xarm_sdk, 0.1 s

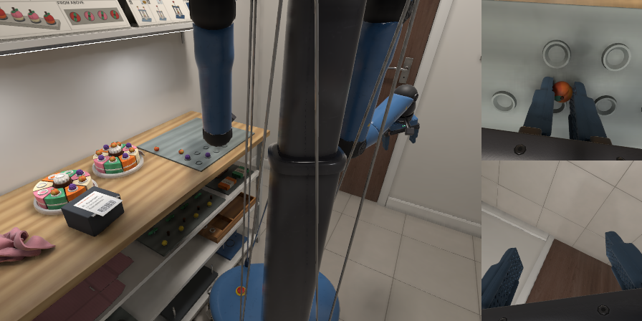R 281 -495 94, 21 -29 -93, 3 96 -29, 94. L 462 241 25, 0 0 -100, -73 68 0, 21. Base. Camera -699 181 603, 86 -4 -51, -4 -100 0
right.set_servo_cartesian([281.0, -494.5, 94.4, -162.7, 12.3, -178.0])
right.set_gripper_position(850)
left.set_servo_cartesian([462.4, 241.4, 25.0, -180.0, 0.0, -132.8])
left.set_gripper_position(192)
base.move(0.0, 0.0, 0.0)

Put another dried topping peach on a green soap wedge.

right.set_servo_cartesian([280.8, -494.4, 94.5, -162.7, 12.3, -178.0])
left.set_servo_cartesian([462.5, 241.4, 30.7, -180.0, 0.0, -132.8])
left.set_gripper_position(147)
base.move(0.1, 0.0, 0.0)
